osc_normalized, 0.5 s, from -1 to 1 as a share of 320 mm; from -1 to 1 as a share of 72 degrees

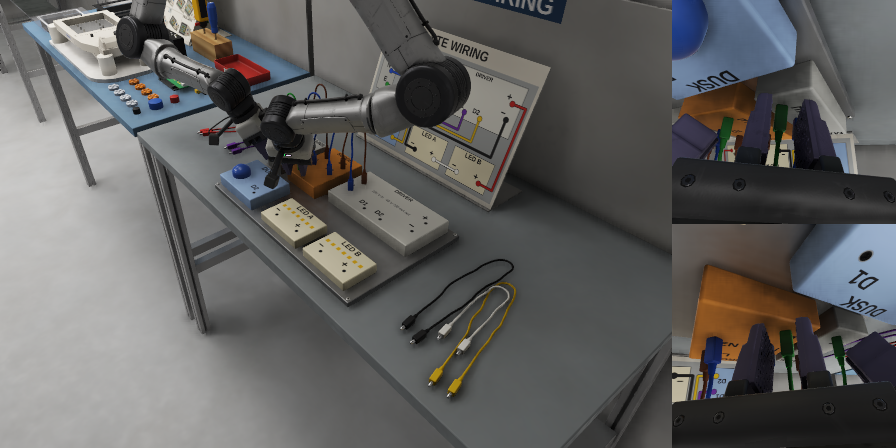R 33 -166 74, 33 28 -90, -65 76 0, 23. L 33 -56 69, 36 -29 -89, 64 77 0, 23. Base. Camera -530 -1034 714, 48 62 -62, 78 -62 -1

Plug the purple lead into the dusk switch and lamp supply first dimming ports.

[-0.126, -0.022, 0.114, -0.052, 0.076, -0.073, 0.45, -0.129, 0.129, 0.119, 0.055, 0.079, 0.073, 0.40, 0.000, 0.000, 0.000]
